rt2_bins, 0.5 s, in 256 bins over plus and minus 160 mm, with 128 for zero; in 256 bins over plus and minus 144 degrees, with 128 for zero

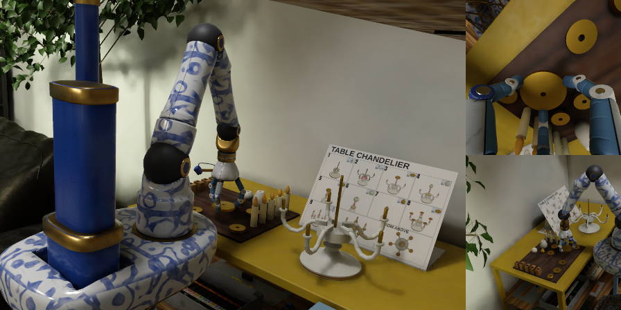R 410 109 68, 0 0 -100, 93 36 0, 72, tips 0 -44 146, 37 22 146, -38 22 146. Base. Camera -631 -772 582, 75 62 -25, 65 -76 7

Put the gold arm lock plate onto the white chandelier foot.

0 159 75 192 128 128 143 152 128 128 128 128 128 128 128 128 128 128 128 128
